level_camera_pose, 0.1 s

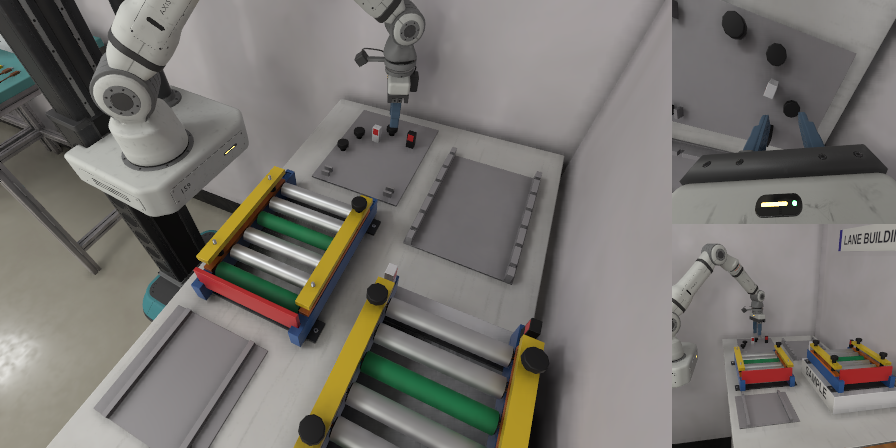R 129 569 806, 0 100 0, 8 0 100, 41. Base. Camera 1501, -2 78 63, 100 3 0
R532642452500600500508500600041 B500500500

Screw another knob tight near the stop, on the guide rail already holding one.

R532642454500600500499500600041
